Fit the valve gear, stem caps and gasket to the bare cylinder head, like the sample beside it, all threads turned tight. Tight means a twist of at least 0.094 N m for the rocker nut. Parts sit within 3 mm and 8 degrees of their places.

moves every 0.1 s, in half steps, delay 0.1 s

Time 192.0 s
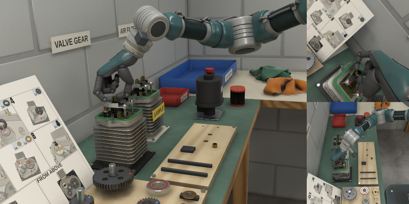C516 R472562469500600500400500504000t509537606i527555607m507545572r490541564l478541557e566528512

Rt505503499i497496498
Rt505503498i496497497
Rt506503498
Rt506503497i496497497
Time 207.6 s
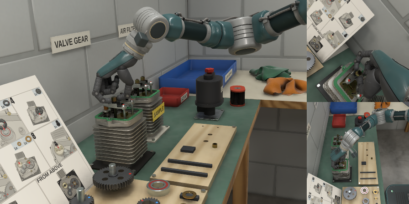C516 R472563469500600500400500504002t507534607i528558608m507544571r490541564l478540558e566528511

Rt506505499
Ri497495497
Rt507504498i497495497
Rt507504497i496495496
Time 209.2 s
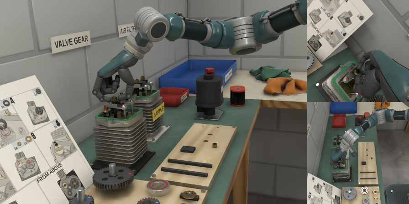C516 R472563470500600500400500504006t513532606i521562608m507544571r490541564l478540558e566528512

Rt498504499i501495499
Rt503506499i497494498
Rt506507499i496493498
hold
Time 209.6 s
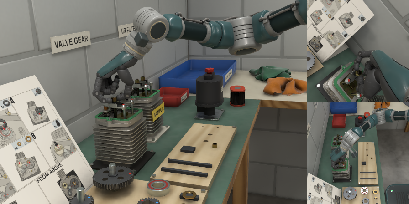C516 R472563469500600500400500504000t507535606i527556607m507544571r490541564l478540558e566528512

Rt506505499i497495498
Rt506504498i496495497
Rt507504498
Rt507504497i495495496
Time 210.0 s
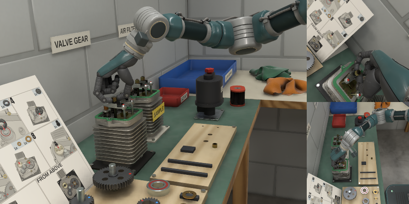C516 R472562470500600500400500504000t509536607i526556609m507544571r490541564l478540558e566528512

R502500496t508504497i495496497
Rt509504497
Ri498495497
Rt508505498i499495498
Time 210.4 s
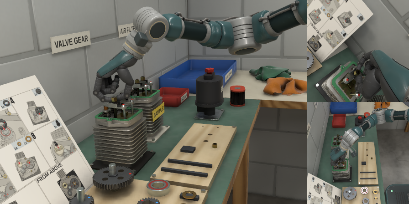C516 R472563470500600500400500504001t511535607i521557608m507544571r490541564l478540558e566528512

Rt506504498i500496498
Rt505501499i499500499
Rt505498499i499504499
Rt506497500i499505500
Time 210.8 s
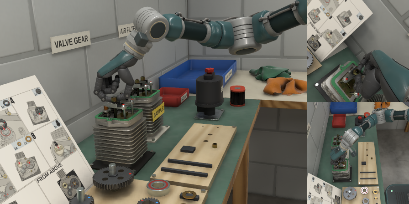C516 R472563471500600500400500504001t514535606i519557608m507544571r490541564l478540558e567528512

Rt505497500
hold
Ri501501500
Rt503500500
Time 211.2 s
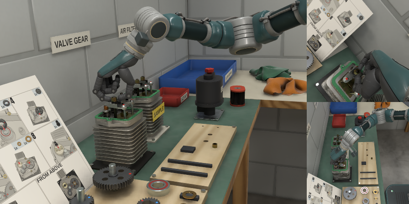C516 R472563471500600500400500504006t514532606i518562608m507544571r490541564l478540558e567528512

Rt501500500i500501500m500500501
Rt503499500i499501500m499500503r500500502l500499501
Ri499501500l501499502
hold
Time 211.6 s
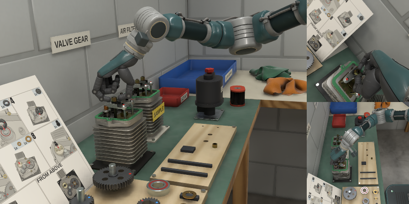C516 R472563470500600500400500504007t513531606i518563608m507544572r490540564l478540558e566528512

Rt505499501m500500501
hold
Rt506499501
Rt507499500
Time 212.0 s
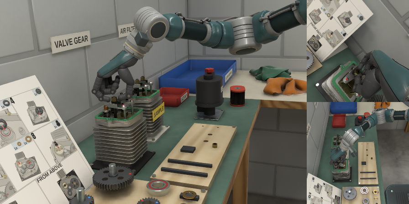C516 R472562470500600500400500504008t514530606i518564608m506544574r490541566l479539559e566528512

Rt508499500
hold
hold
Rt507500500
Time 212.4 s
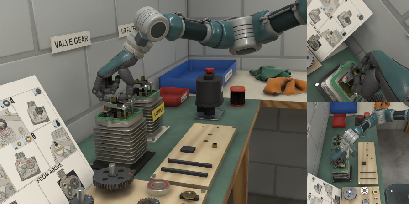C516 R472563471500600500400500504009t516530607i518564608m506544574r490541566l479539559e567528512

hold
hold
hold
Rt507500499
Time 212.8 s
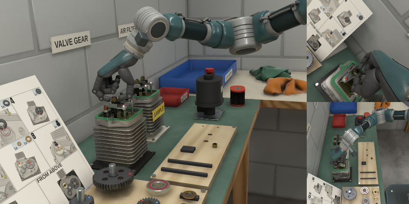C516 R472562471500600500400500504009t517529607i518564608m506544574r490541566l479539559e567528512

hold
hold
hold
Rt507501500
hold
hold
hold
Rt507501499
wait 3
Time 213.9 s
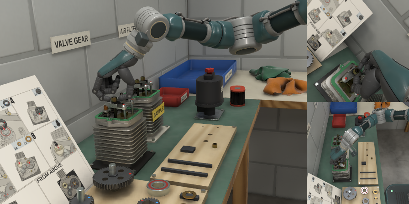C516 R472563471500600500400500504009t517529606i518564608m506544574r490541566l479539559e567528512

R499498481
R498498480t507502500
R498498477
R499500474
Rt508502499
hold
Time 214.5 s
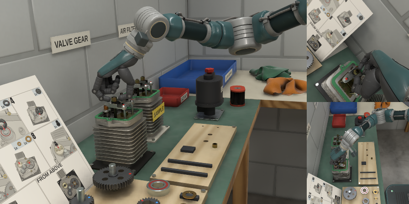C516 R472562471500600500400500504009t516529607i518564608m506544574r490541566l479539559e566528512

hold
Rt510502499
hold
Rt511503499
Rt504505500i500495500
Rt502505500
Ri501495500
Ri501494500
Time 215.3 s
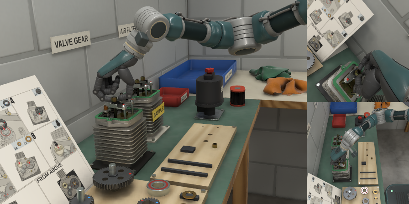C516 R472562469500600500400500504007t511530607i518560608m506544574r490541566l479539559e566528511

Ri500499500
Rt507505499i500500499
Rt507506499
hold
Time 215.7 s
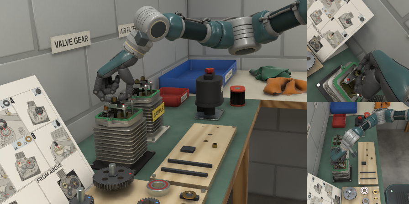C516 R472562469500600500400500504006t511531607i518560609m506544574r490541566l479539559e566528511

R498502487
Rt507506499
hold
hold
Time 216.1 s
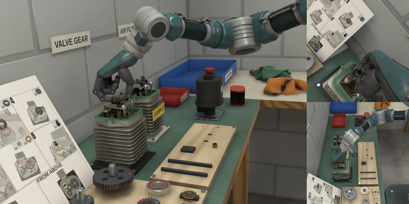C516 R472562469500600500400500504005t511531607i518560608m506544574r490541566l479539559e566528511

hold
Rt507503498i500497499m500500499r500500499
Rt507505497i500495498m500500497r500500497l500500497
Ri501496498
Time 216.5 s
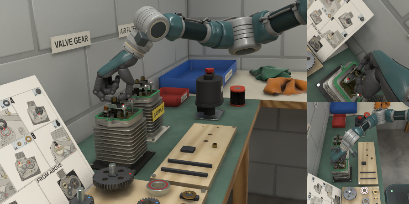C516 R472562469500600500400500504005t511532607i518559608m506544574r490541566l479539559e566528511

Ri501496498m500500497r500500497
Rm500500497r500500497l501500498
Rm500500497l501501498
Rm500500497r500500497l501501498
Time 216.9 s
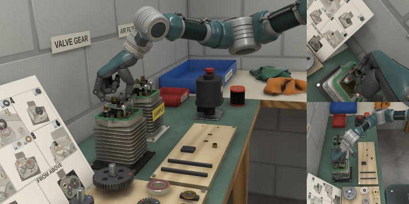C516 R472562469500600500400500504005t511532607i518559608m506544570r490540562l479539556e566528511

Rm500500497r500500497l500500498
Rm500500497r500501497l500500498
Rt507505497m500500497l500501498
Rm500501498
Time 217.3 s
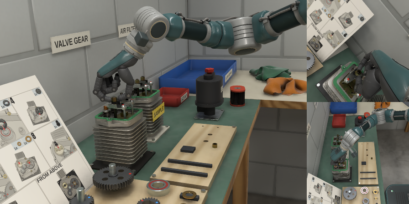C516 R472562469500600500400500504005t511532607i518559608m506544566r490541559l479540553e566528511

Rr500501499l500501499
hold
hold
hold
hold
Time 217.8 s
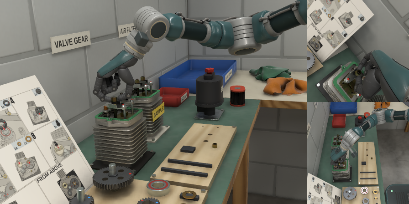C516 R472562469500600500400500504005t511532607i518559608m506545565r490542557l478541552e566528511

hold
hold
hold
hold
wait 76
